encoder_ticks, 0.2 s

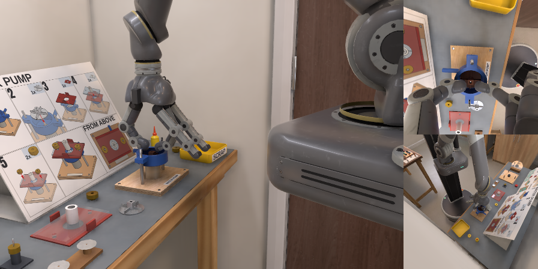R joints -28 34 -28 111 11 47 131, 565 46 902, 0 0 -100, -92 -39 0, 16, tips 0 -21 157, 30 122 159, 0 18 160, -30 125 157. Torso joints 769. Base. Camera -167 600 1192, 69 -67 -27, -70 -71 -1
1732,2439,1735,3309,2176,2583,3539,16,0,-21,157,30,122,159,0,18,160,-30,125,157,769,0,0,2048

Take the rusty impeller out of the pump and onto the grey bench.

1734,2447,1738,3309,2184,2574,3538,16,0,-20,157,30,126,155,0,19,160,-30,125,157,769,0,0,2048
